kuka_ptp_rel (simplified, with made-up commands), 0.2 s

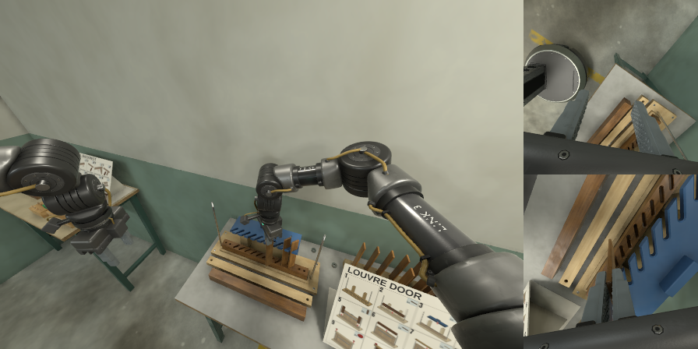R joints 94 7 -112 84 -69 6 60, 543 -77 252, 0 0 -100, 95 31 0, 6. L joints 118 49 -119 118 -76 13 -119, 460 351 384, 0 0 -100, 100 -9 0, 52. Torso joints 940. Base. Camera 139 -9 834, 82 -9 -56, -11 -99 0

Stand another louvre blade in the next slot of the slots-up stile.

R: PTP_REL {A1 0.02, A2 -0.29, A3 -0.01, A4 -0.45, A5 -0.08, A6 0.20, A7 -0.13}
R: GRIP(0.0)
L: PTP_REL {A1 -0.07, A2 0.09, A3 -0.07, A4 -0.25, A5 0.03, A6 0.00, A7 -0.33}
